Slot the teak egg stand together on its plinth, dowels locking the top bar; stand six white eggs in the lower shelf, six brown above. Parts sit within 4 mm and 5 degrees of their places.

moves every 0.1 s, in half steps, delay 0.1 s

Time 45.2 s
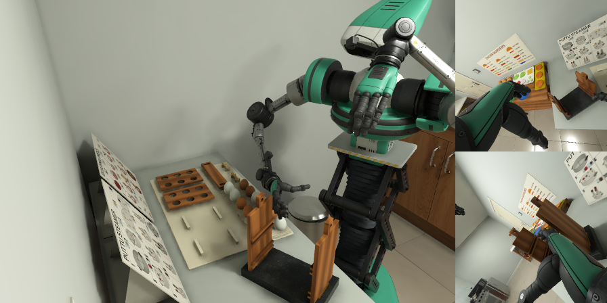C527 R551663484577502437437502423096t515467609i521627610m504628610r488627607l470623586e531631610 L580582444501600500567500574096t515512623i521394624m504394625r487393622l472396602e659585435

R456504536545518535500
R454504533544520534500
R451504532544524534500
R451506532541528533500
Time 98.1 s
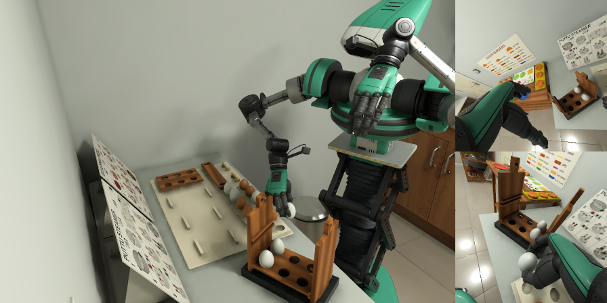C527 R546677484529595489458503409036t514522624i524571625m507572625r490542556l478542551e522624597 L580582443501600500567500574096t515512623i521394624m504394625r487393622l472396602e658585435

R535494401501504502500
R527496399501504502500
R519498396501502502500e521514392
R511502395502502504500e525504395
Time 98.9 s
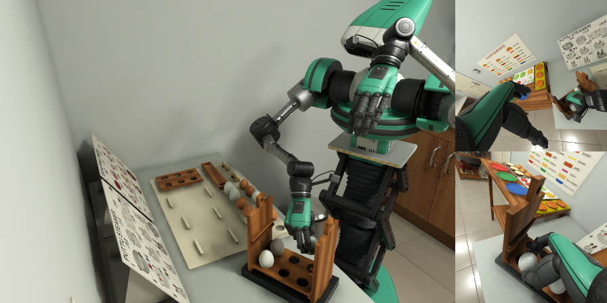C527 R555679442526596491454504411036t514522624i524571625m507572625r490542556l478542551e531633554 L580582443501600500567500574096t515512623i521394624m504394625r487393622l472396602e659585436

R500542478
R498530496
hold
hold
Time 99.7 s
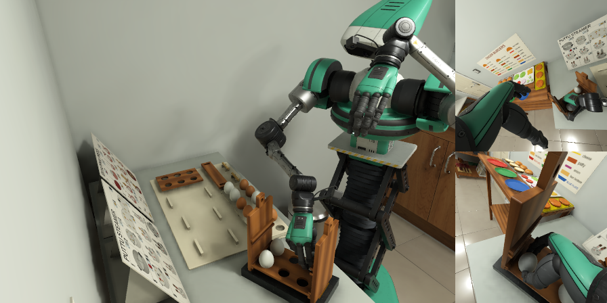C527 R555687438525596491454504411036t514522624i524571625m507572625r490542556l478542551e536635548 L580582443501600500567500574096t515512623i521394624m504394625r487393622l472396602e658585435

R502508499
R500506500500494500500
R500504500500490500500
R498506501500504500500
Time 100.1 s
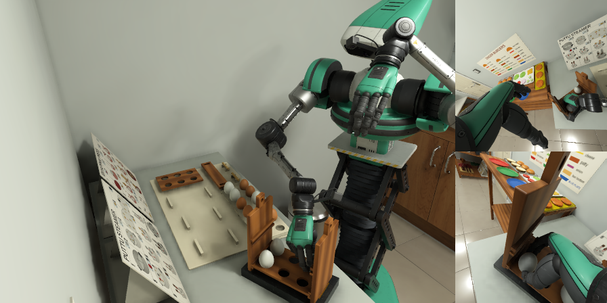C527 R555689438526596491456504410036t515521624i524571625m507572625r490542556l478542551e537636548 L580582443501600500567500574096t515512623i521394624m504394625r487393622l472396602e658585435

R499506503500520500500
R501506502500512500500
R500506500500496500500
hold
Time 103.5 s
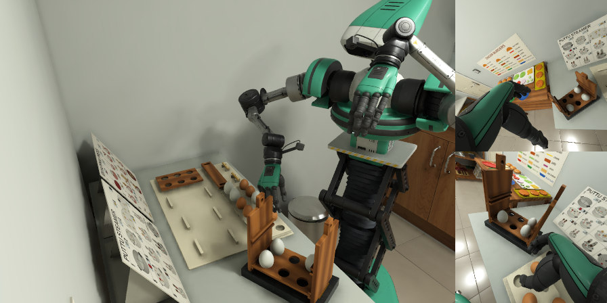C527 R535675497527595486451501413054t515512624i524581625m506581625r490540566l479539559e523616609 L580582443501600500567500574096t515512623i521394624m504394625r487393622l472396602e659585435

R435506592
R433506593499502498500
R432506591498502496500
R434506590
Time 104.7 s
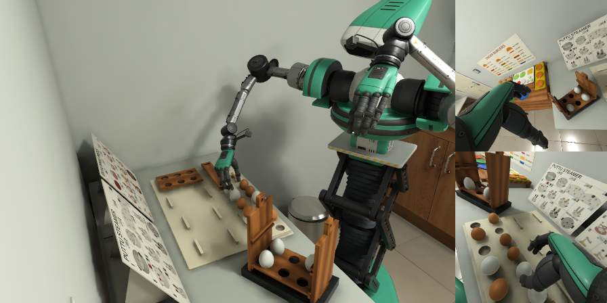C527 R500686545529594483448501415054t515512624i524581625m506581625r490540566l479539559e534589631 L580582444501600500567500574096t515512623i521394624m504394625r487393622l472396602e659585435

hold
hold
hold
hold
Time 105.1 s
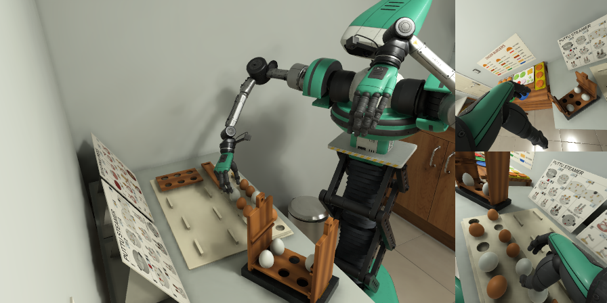C527 R499689546529594483448501415054t515512624i524581625m506581625r490540566l479539559e533591630 L580582443501600500567500574096t515512623i521394624m504394625r487393622l472396602e658585435

R503520501498500501500t500503500i500497500m500497500
R503540501t500506500i500495500m500495500
R503546501497500499500i500495500m500495500
R501538502t500504500i500495500m500495500
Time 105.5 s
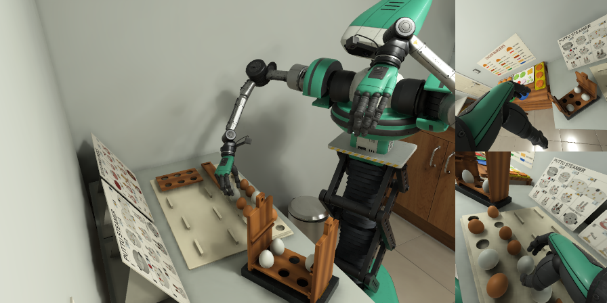C527 R500694546529594482448500415046t515516624i524577625m506578625r490540566l479539559e532594629 L580582443501600500567500574096t515512623i521394624m504394625r487393622l472396602e659585435

R501522502t500504500i500495500m500495500
Ri500495500m500495500
Rt500504500i499500500m500501500
Ri499498499m500498499
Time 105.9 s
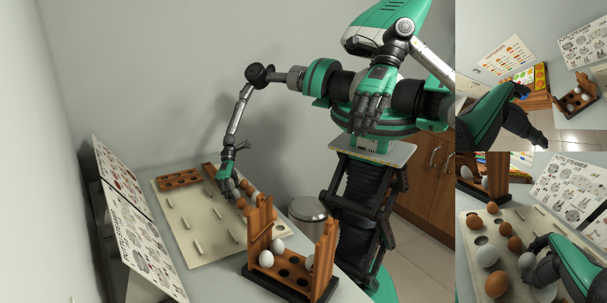C527 R499698546529594482448499415039t515519624i524573626m506574626r490540566l479539559e531596628 L580582443501600500567500574096t515512623i521394624m504394625r487393622l472396602e659585435

Rt501509498i499495499m500494498r500500498l500501498
Rt501515497i499490499m500490498r500500497l501500497
Rt501515497i499490499r500500497l501500497
Rt501516497i499490498m499490498r500500497l501501498
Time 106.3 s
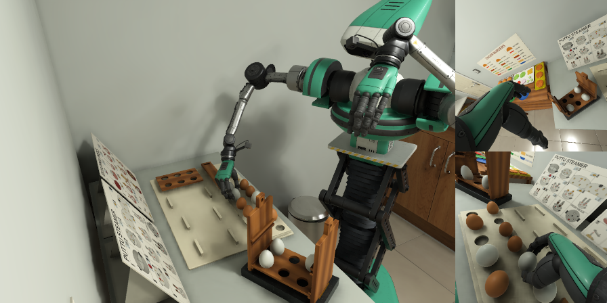C527 R500698546529594482448500415037t515522624i524573626m507573625r490540564l479539557e531596628 L580582443501600500567500574096t515512623i521394624m504394625r487393622l472396602e659585435

Rr500500497l501500498
Rr500500497l500500498
Rr500500497l500500498
hold
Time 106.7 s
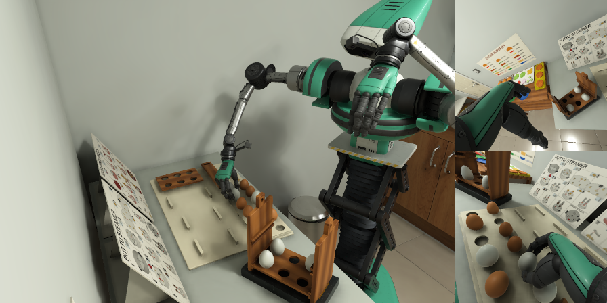C527 R500698546529594482448499415036t515522624i524572625m506573625r490540560l479540554e531596628 L580582443501600500567500574096t515512623i521394624m504394625r487393622l472396602e659585435

R502496499m500491497r500501497l500501498
R502472499
R506444495
R522428477501500502500r500501499l500501499
R542430454501498502500
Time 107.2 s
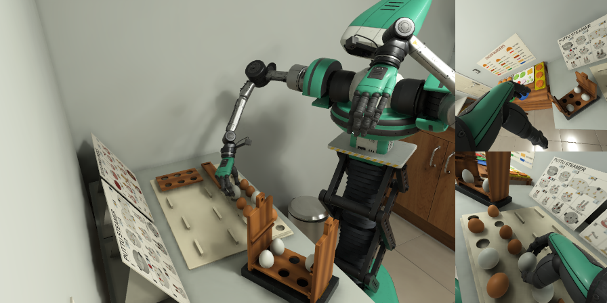C527 R500692546529594482448500415036t514521624i524572625m506572625r490541557l479540552e532593629 L580582443501600500567500574096t515512623i521394624m504394625r487393622l472396602e658585435

R555444431
R564460418502496499500t502517496m500492498r500501499
R569474411502496499500
R566480410
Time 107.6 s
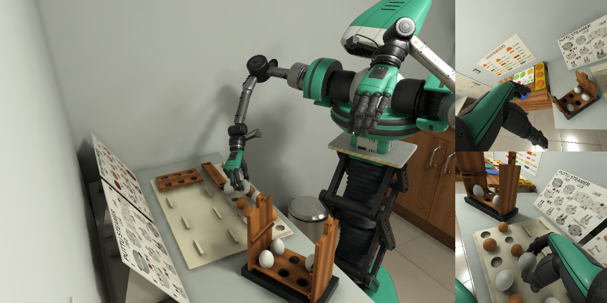C527 R511681533529594483450500414036t515521624i524572625m506572625r490542556l478541551e532590629 L580582443501600500567500574096t515512623i521394624m504394625r487393622l472396602e659585436

R565484408499498503500
R564486406
R566488405501496502500e473572447
R566488405
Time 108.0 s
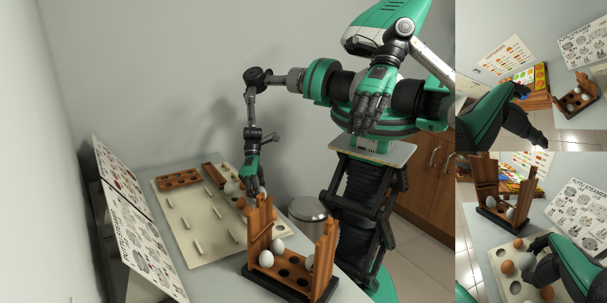C527 R525678514529595484452500413036t515521624i524572625m506572625r490542556l478541551e527602622 L580582443501600500567500574096t515512623i521394624m504394625r487393622l472396602e658585436

R566488405501496502500
R565490408
R563488407498496501500
R561490404500496500500
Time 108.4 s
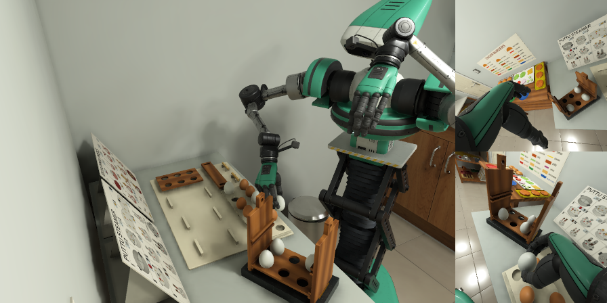C527 R539675494528595486454501411036t515521624i524572625m506572625r490542556l478541551e523618606 L580582443501600500567500574096t515512623i521394624m504394625r487393622l472396602e659585436

R557490401501496502500t500517496r499501500
R548490397e506540385
R528490393499496503500
R509490390501496502500
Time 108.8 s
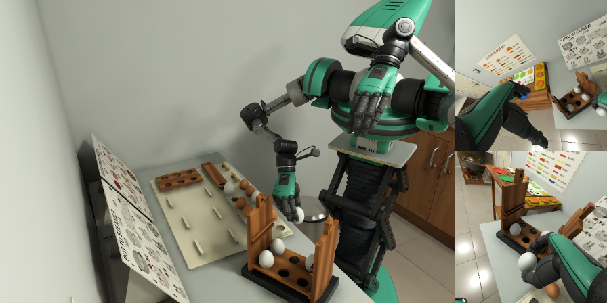C527 R552673470528595487457501410036t514521624i524572625m506572625r490543556l478541551e524631578 L580582443501600500567500574096t515512623i521394624m504394625r487393622l472396602e658585435

R486492390501496502500
R470496389
R464504390498498501500
R468512393498498501500
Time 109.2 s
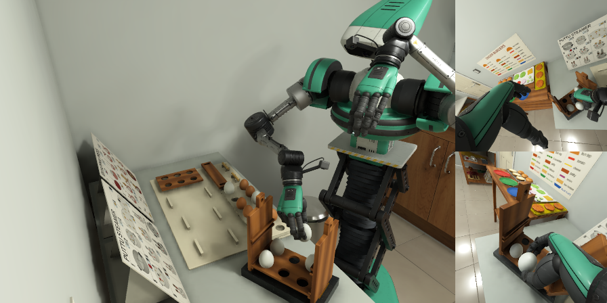C527 R550673450528595489459502409036t514521624i524572625m506572625r490543556l478541551e527631561 L580582443501600500567500574096t515512623i521394624m504394625r487393622l472396602e658585435

R477530402498498501500
R487548414499498503500
R495558442
R499552471498500501500
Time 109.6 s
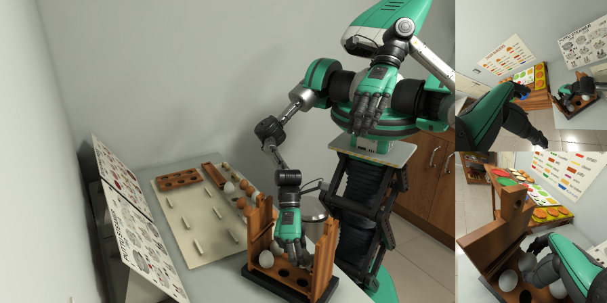C527 R546679429528596491461502408036t514521624i524572625m506572625r490543556l478541551e537629541 L580582443501600500567500574096t515512623i521394624m504394625r487393622l472396602e658585435

R498534492
hold
hold
hold
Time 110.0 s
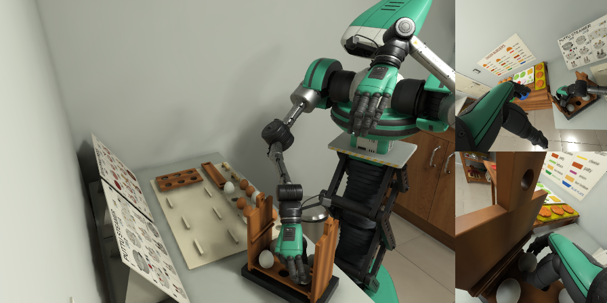C527 R546686425528596491462502408036t514521624i524572625m506572625r490543556l478541551e541631537 L580582443501600500567500574096t515512623i521394624m504394625r487393622l472396602e658585436

R496508502
R492516502
R495514503
R498508501498498501500
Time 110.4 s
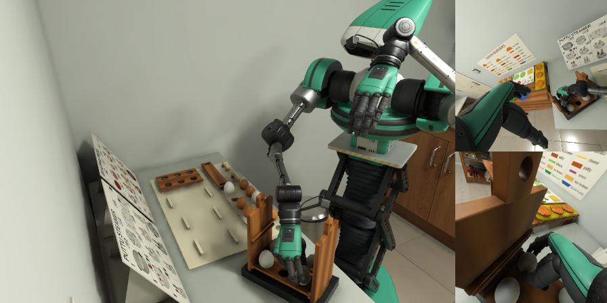C527 R545688425527596490461502408036t514521624i524572625m506572625r490543556l478541551e542631537 L580582443501600500567500574096t515512623i521394624m504394625r487393622l472396602e658585436

R500506500498492501500
R500506500500490500500e499492494
R498506501502506499500
R499506503500522500500
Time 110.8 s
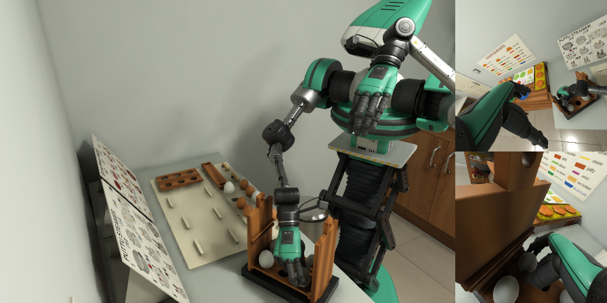C527 R545689425528596491465501406036t515521624i524572625m506572625r490543556l478541551e542630537 L580582443501600500567500574096t515512623i521394624m504394625r487393622l472396602e659585436

R499506503500512500500
R498506501501496502500
R497506499501492502500
Rt501513497i499494499m500494498
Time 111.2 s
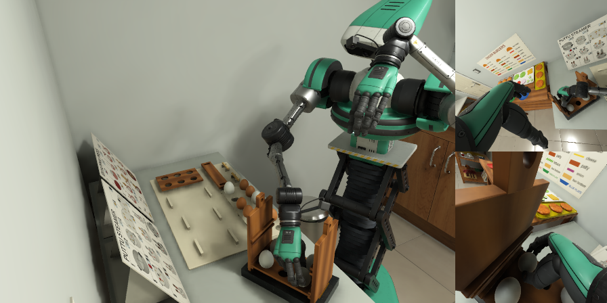C527 R545689425527596489460501408036t514521624i524572625m506572625r490543556l478541551e541631537 L580582444501600500567500574096t515512623i521394624m504394625r487393622l472396602e659585436

R498506501t500505500i500498500m500498500
R498506501502500499500t499500500i500501500m500501500
Rt499499500i500501500m500502500
Rt499499500i500502500m500502500
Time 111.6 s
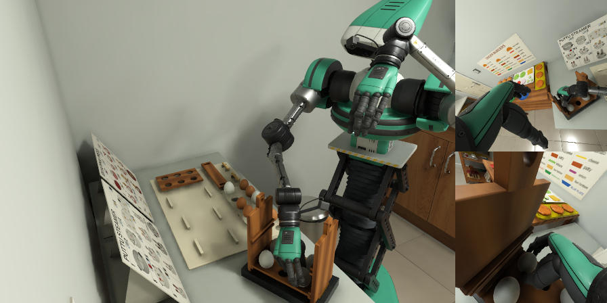C527 R545689425527596490462501408038t515520625i524572625m506573625r490543556l478541551e542631537 L580582444501600500567500574096t515512623i521394624m504394625r487393622l472396602e659585435

Rt499498500i500502500m500503500
Rt500495500i500505500m500505500r500499501l500499501
Ri500505500r500500503l501498503
Rt501498500i500503500r500499504l501498505
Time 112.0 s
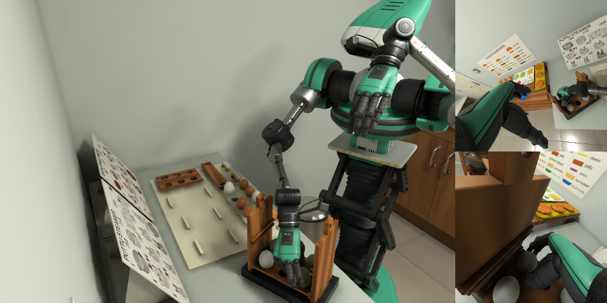C527 R545690425527596490461501408045t514517625i524576625m506577625r490543556l478541551e542631537 L580582443501600500567500574096t515512623i521394624m504394625r487393622l472396602e658585435

hold
Rr500497504
Rr500498504l500500502
hold
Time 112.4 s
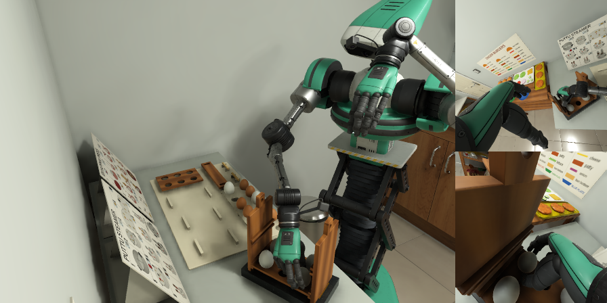C527 R545690425527596490461501408050t514515625i524579625m506579625r490541561l479539556e542631537 L580582443501600500567500574096t515512623i521394624m504394625r487393622l472396602e658585436

Rr500500502l500500502
Rr500500502
R500494500l501500502
R499472503
R499446507
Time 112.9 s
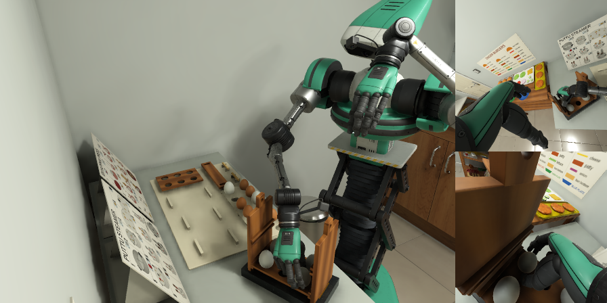C527 R545690425527596490462501408050t515515625i524579625m506579625r490540565l478539559e542631537 L580582443501600500567500574096t515512623i521394624m504394625r487393622l472396602e659585435

R499436525501498502500
R502440548503498505500t500498500i500503500m500502500
R510458576503498505500e450496569
R520476595503498505500m500502500
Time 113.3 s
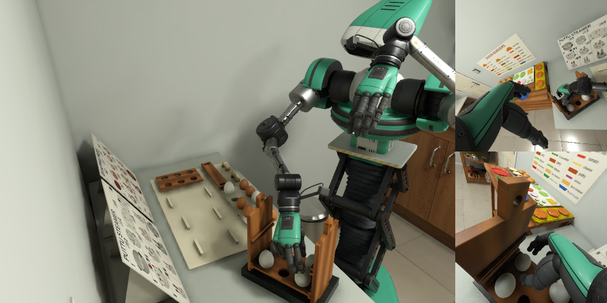C527 R545678430525596491462501408050t515514625i524579625m506580625r490540566l479539560e535629543 L580582443501600500567500574096t515512623i521394624m504394625r487393622l472396602e659585435

R525492606503496505500
R527498610504496507500
R524504612504496507500
R516508611505496506500
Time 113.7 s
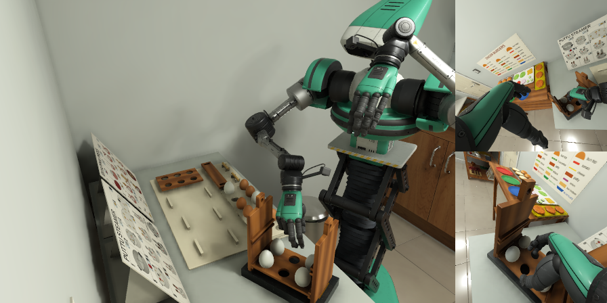C527 R549674451520598491463500407054t514513625i524582625m506581625r490540566l479539560e527630561 L580582443501600500567500574096t515512623i521394624m504394625r487393622l472396602e658585435

R503510611505496506500e480484596
R490510611505496506500e481474599
R477508608504496507500e486468604
R466510605503496505500e492462603
